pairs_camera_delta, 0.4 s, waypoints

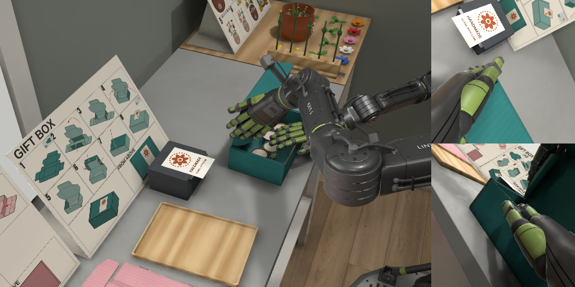R 232 41 1411, -47 74 48, -84 -20 -51, 30, tips 56 104 74, 26 144 95, 4 153 102, -18 144 98, -40 123 85. L 100 -113 1287, -12 -31 94, 64 -75 -17, 28, tips 56 -104 74, 27 -140 101, 4 -153 102, -18 -145 98, -41 -122 86. Base. Camera 948, 1 -76 -65

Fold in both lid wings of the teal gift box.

R: position x=+8 y=-12 z=-10 rotation rx=-1.0 ry=+1.6 rz=-0.7 grip=-3 thumb thumb_x=+0 thumb_y=+0 thumb_z=+0 index index_x=+1 index_y=-6 index_z=+7 middle middle_x=+0 middle_y=+0 middle_z=+0 ring ring_x=+0 ring_y=+0 ring_z=+0 little little_x=+0 little_y=+0 little_z=+0 | L: position x=-3 y=+13 z=-17 rotation rx=+0.3 ry=+3.2 rz=+3.2 grip=+1 thumb thumb_x=-1 thumb_y=+0 thumb_z=+1 index index_x=+0 index_y=-3 index_z=-4 middle middle_x=+0 middle_y=+0 middle_z=+0 ring ring_x=+0 ring_y=+0 ring_z=-1 little little_x=-1 little_y=+2 little_z=+2 | base forward=+0 left=+0 turn_left=+0.0
